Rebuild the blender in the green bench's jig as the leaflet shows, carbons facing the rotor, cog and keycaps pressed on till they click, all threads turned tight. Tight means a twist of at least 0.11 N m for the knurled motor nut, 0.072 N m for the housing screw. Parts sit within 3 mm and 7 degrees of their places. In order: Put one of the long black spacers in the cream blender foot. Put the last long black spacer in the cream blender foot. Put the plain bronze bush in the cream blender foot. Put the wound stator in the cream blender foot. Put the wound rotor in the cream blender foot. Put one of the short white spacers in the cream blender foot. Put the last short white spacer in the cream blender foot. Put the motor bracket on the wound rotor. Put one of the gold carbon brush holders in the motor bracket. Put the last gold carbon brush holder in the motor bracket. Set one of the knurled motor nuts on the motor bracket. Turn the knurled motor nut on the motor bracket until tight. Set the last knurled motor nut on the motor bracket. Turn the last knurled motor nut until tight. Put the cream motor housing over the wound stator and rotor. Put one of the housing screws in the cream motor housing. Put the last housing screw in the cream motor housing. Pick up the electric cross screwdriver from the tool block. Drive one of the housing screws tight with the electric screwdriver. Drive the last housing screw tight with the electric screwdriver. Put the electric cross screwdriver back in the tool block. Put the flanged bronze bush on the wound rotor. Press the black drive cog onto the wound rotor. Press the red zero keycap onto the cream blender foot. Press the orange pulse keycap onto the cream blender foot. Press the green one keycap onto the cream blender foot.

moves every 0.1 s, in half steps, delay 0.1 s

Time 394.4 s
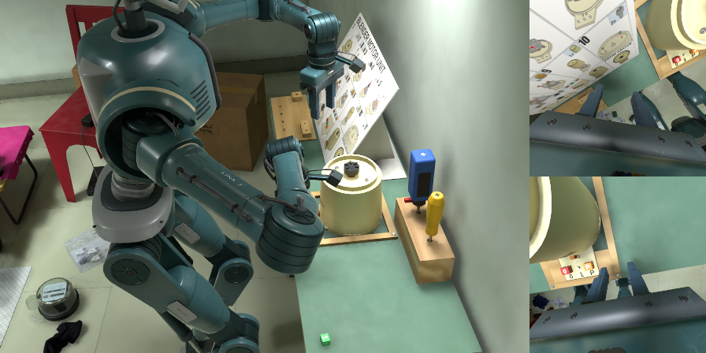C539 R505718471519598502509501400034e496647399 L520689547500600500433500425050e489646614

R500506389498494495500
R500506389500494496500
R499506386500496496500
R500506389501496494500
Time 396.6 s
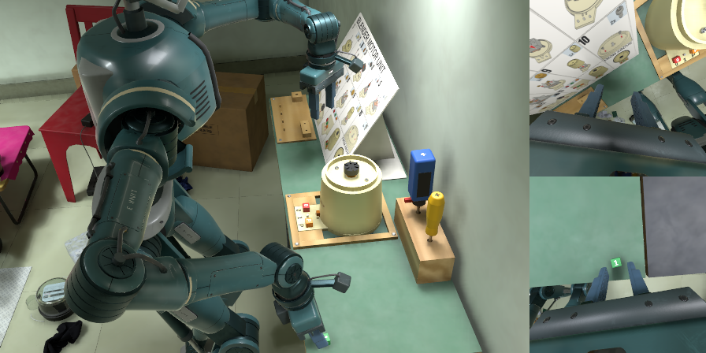C539 R507725413529596505517500401034e437636373 L519689547500600500433500425050e489646614

R504516502
R500512500
hold
hold
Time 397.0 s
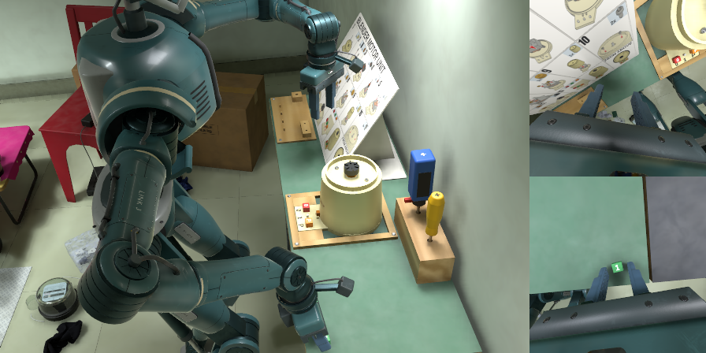C539 R508729413529596505516500401034e440636373 L520689547500600500433500425050e489646614

R500500500500502500466
hold
hold
hold
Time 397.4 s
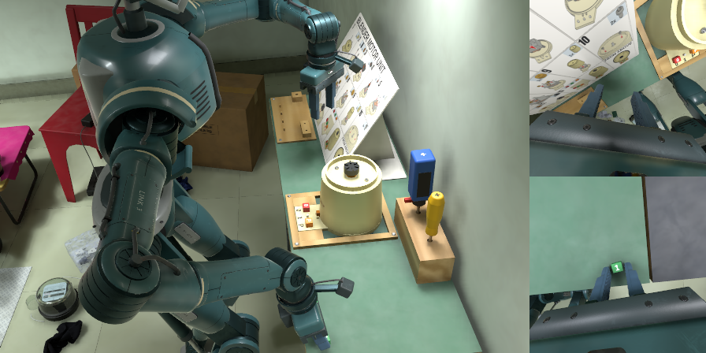C539 R508729413529596505515500401021e440636373 L520689547500600500433500425050e489646614

hold
hold
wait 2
R502488505
R501478516
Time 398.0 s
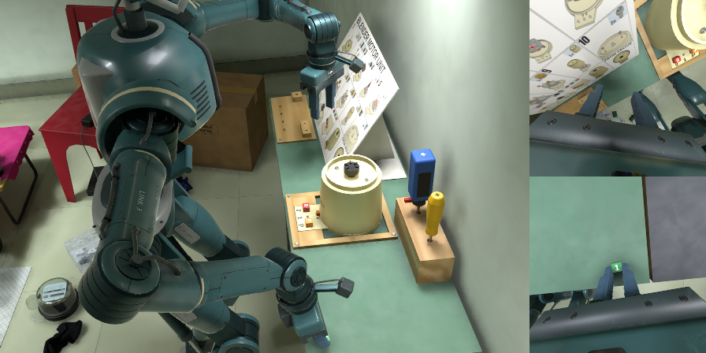C539 R508729413529596505515500401017e440636373 L520689547500600500433500425050e489646614

R499474536
R498474560500502500500
R497478582
R497486600500504500500
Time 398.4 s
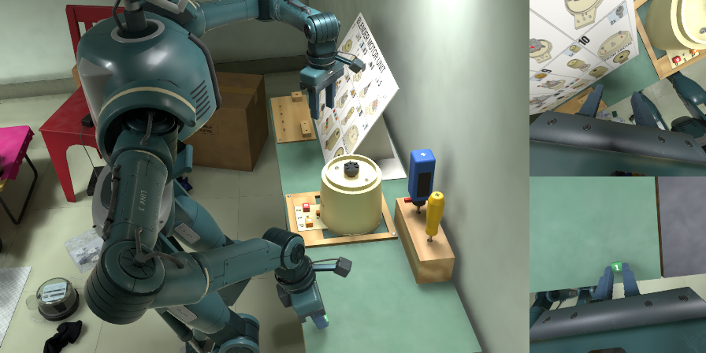C539 R508723422529596504514500401017e442637373 L520689547500600500433500425050e489646614

R496490606
R496488609500504500500e612520528
R495488608
R497488607500504500500
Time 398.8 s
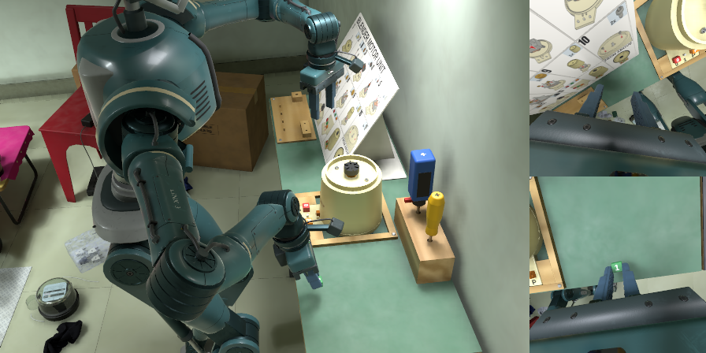C539 R507721444529596503512500401017e461641377 L520689547500600500433500425050e489646614

R496488609
R495488608500504500500
R495488608
R495490608500504500500
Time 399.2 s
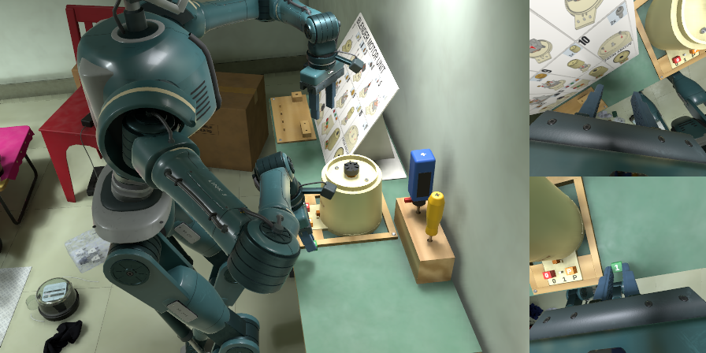C539 R505718467529596502509499400017e486646390 L520689547500600500433500425050e489646614

R496492606e587522609
R495496599502502501500e568518606
R497504582501502498500
R497514562
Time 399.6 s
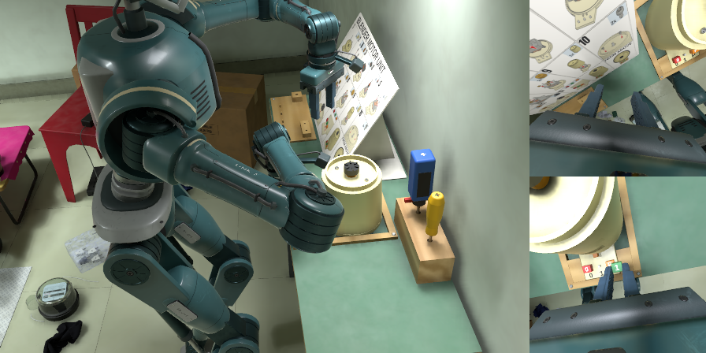C539 R504717488529596502507500400017e504651412 L520689547500600500433500425050e489645614

R499516540
R500512525502502501500
R500508513
R500506509
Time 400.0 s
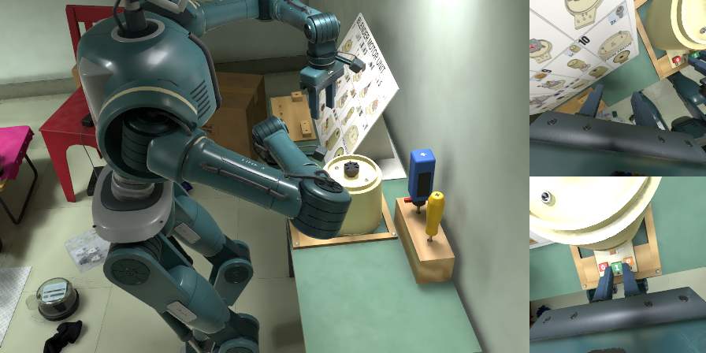C539 R504720496529596502505500400017e509655424 L520689547500600500433500425050e489645614

R500504504
hold
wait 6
R500504500500496500500
R501508498
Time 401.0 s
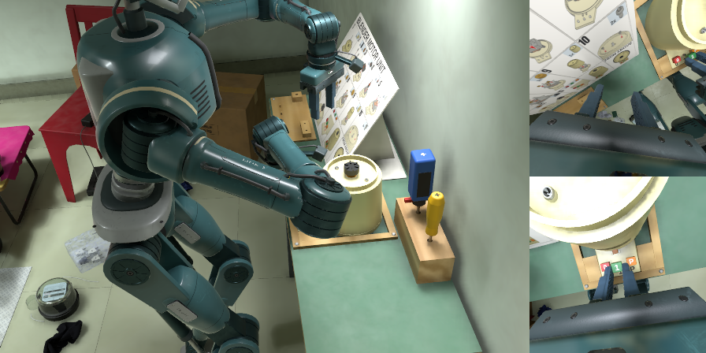C539 R504720497529596502506500400017e509656424 L520689547500600500433500425050e489645614

R501510498
R500510500
R500508500
R500508500
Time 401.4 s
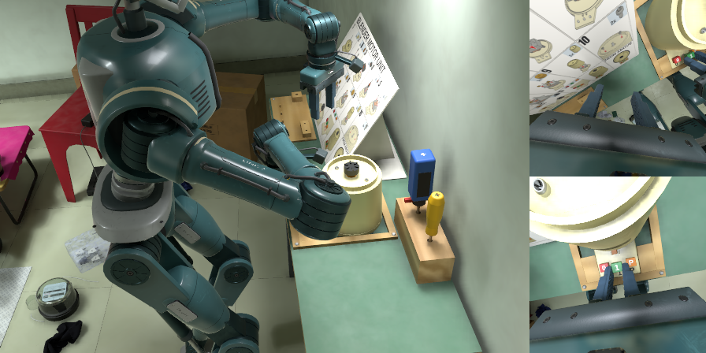C539 R504722497529596502507500400017e508657424 L520689547500600500433500425050e489645614

R500508500
R500508500
R500506500
R500506500
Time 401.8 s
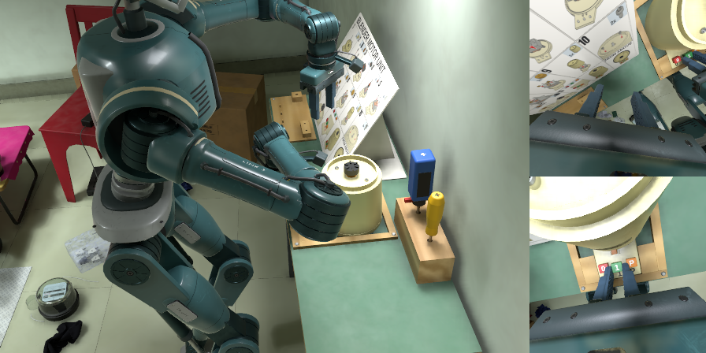C539 R504724497529596502507500400017e508657424 L520689547500600500433500425050e489645614

R500504500
R500504500
R500504500
R498506499
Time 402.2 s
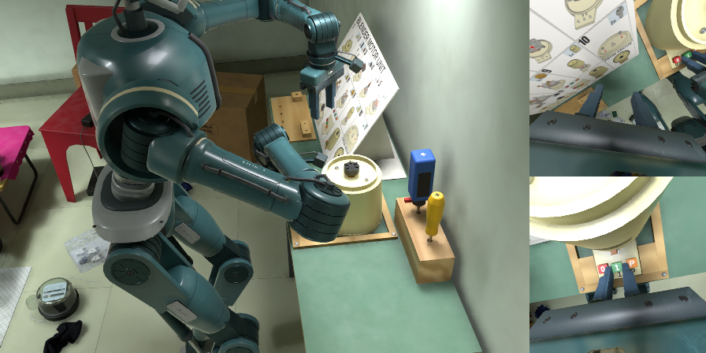C539 R504725497529596502507500400017e508658424 L520689547500600500433500425050e489645614

R498506499
R498508499
R500500500
hold
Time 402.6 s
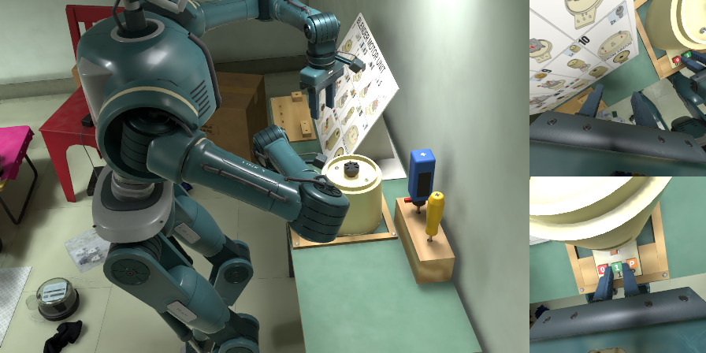C539 R504725497530595503507501400017e508658424 L519689547500600500433500425050e489645614

hold
hold
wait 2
R498500499500500500510
R498500499499500502507
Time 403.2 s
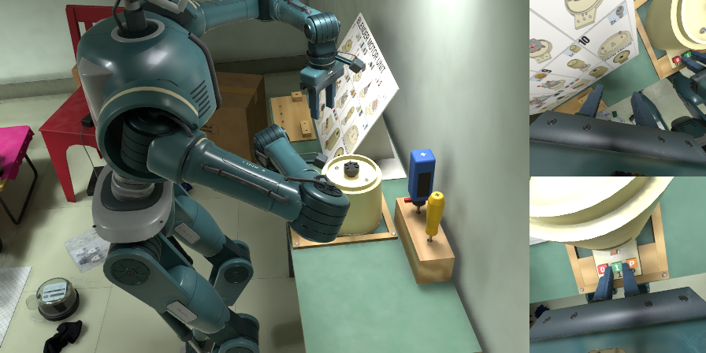C539 R504725497529596502507500400017e508658424 L520689547500600500433500425050e489645614

hold
R502500501500500500500
R502498501
R502488501
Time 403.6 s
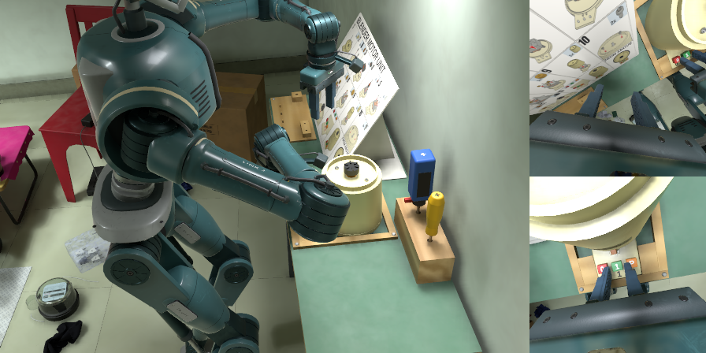C539 R504725497528596502507500400024e508658424 L520689547500600500433500425050e489645614

R504482500
R512486499501502498500
R518494500501502498476
R515498501501502498500
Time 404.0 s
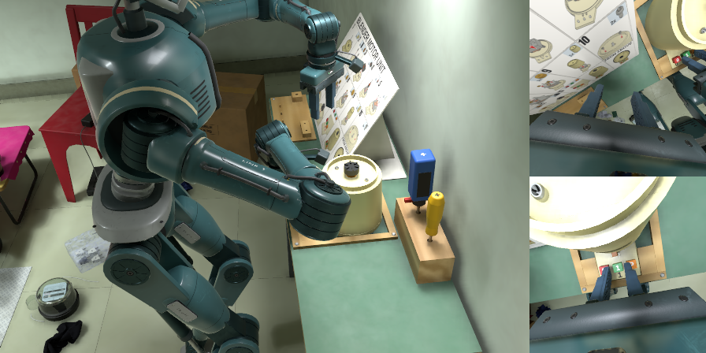C539 R506722497529596502507500400024e508656424 L520689547500600500433500425050e489645614

R511500501
hold
hold
hold
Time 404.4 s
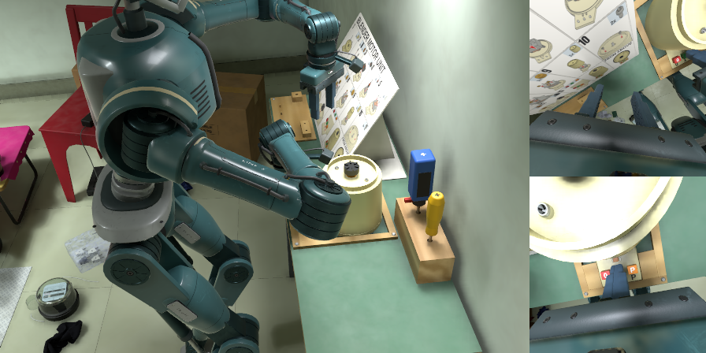C539 R508722497530595502506501400000e508656423 L520689547500600500433500425050e489645614

hold
R500502500
R500504500
R500508500
R500510500
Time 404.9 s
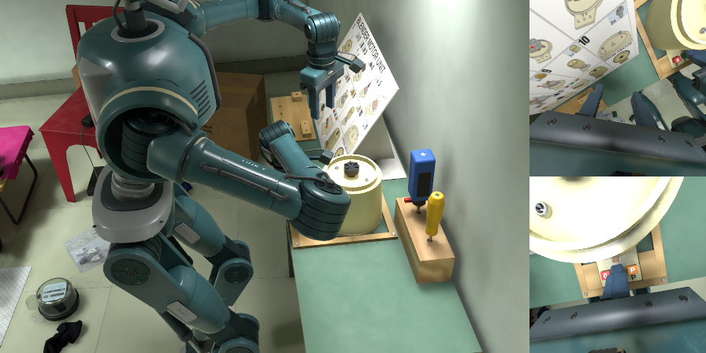C539 R508723497530595502506501400000e508656423 L520689547500600500433500425050e489645614

R500508500
R500508500
R500508500
R498510499
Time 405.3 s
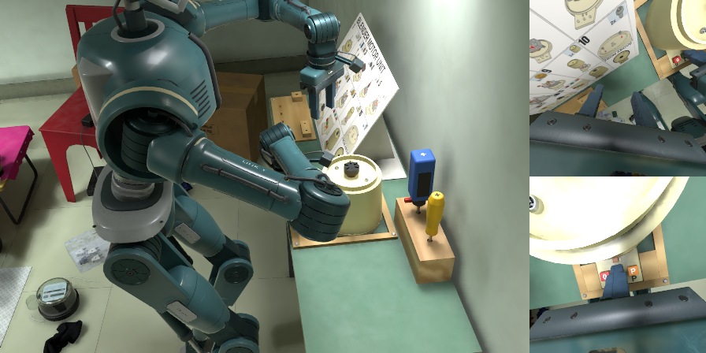C539 R508724497530595503506501400000e508657423 L519689547500600500433500425050e489645614

R498514499
R498516499
R498518499
R500500500
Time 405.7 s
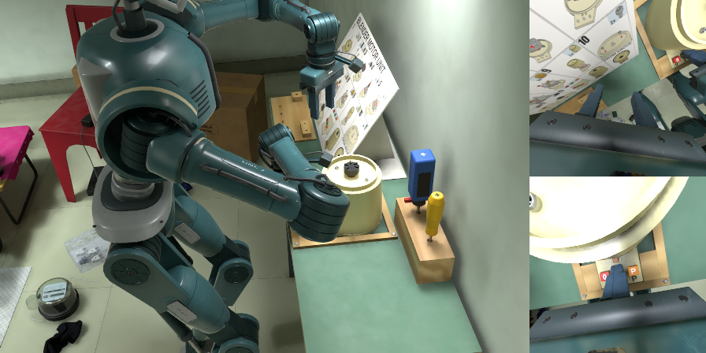C539 R508724497531595503506501400000e508657424 L519689547500600500433500425050e489645614

hold
R500500500500500500500
hold
hold
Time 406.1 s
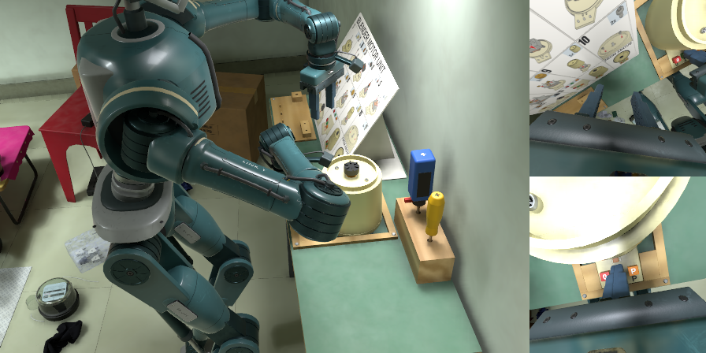C539 R507724497530595502506501400000e508657424 L519689547500600500433500425050e489646614

hold
R501488498
R499474497
R500450496
R499430493501500503500
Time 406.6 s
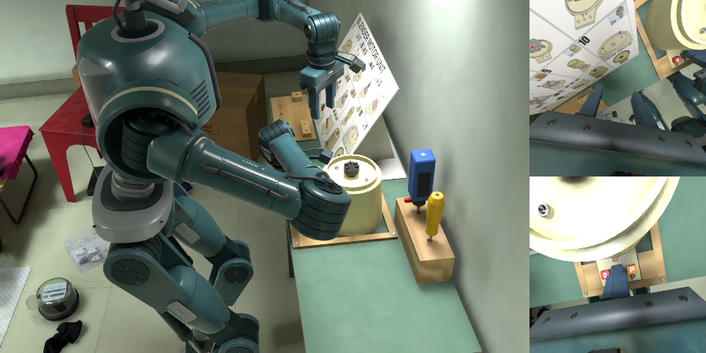C539 R507721496530595502506501400000e508656423 L520689547500600500433500425050e489645614

R502412488500500504500
R500404482499500506540
R502418471499502506540
R503438456499502511540
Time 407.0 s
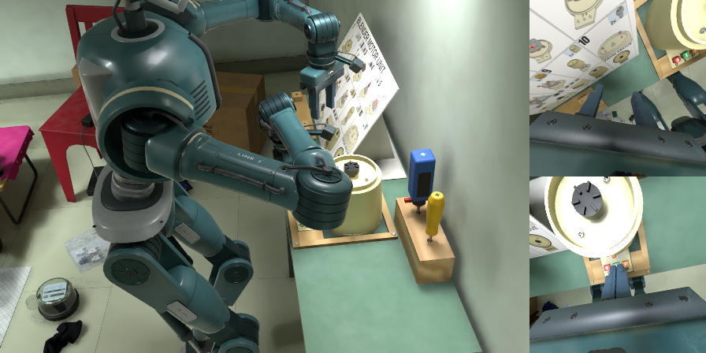C539 R508701492527596502506501400009e508643417 L520689547500600500433500425050e489645614

R504460432499500515540
R504474412499500520532
R505486401499500524500
R505492401499500524500
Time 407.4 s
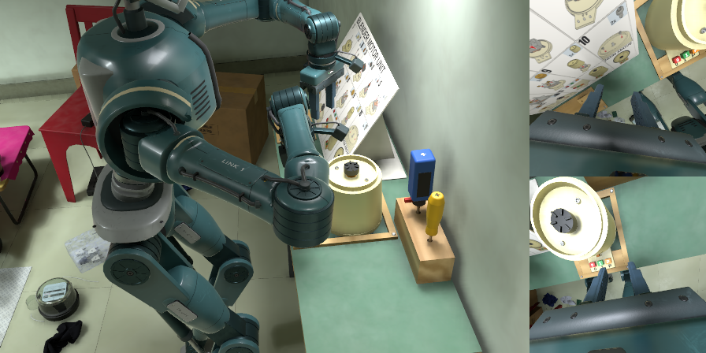C539 R508695478516599501506501400041e501639405 L520689547500600500433500425050e489645614

R504500416499500520500
R502508433499502515500
R502512454499502511500
R503512470498500508500
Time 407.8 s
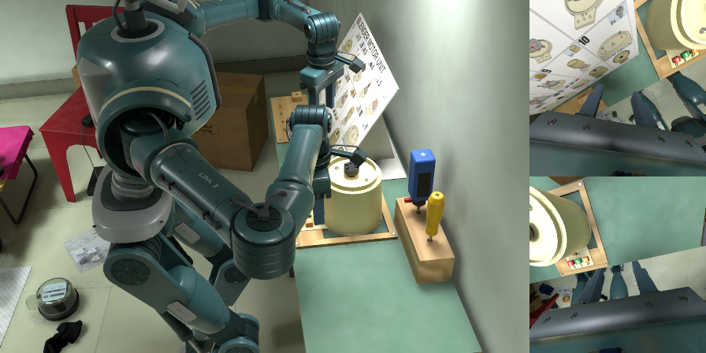C539 R509695462503600501505501400050e487638390 L520689547500600500433500425050e489645614

R502508483
R500506491
R500502496
hold
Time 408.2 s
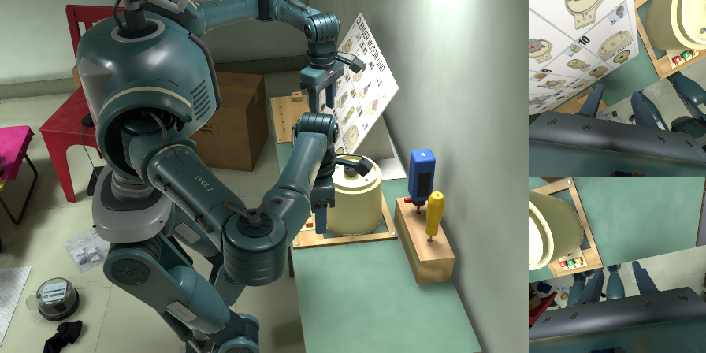C539 R510696458500600500506500400050e484639388 L520689547500600500433500425050e489645614

hold
hold
hold
hold
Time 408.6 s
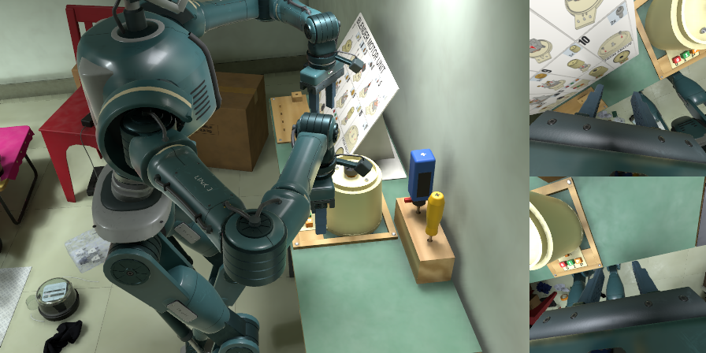C539 R510696458500600500506500400050e484639388 L520689547500600500433500425050e489645614

hold
hold
hold
hold
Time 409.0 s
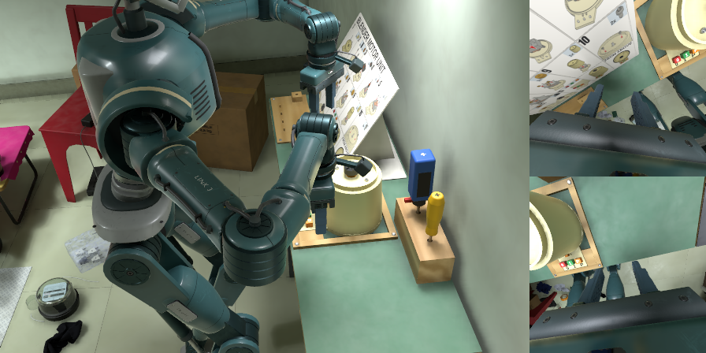C539 R510696458500600500506500400050e484639388 L520689547500600500433500425050e489645614

done
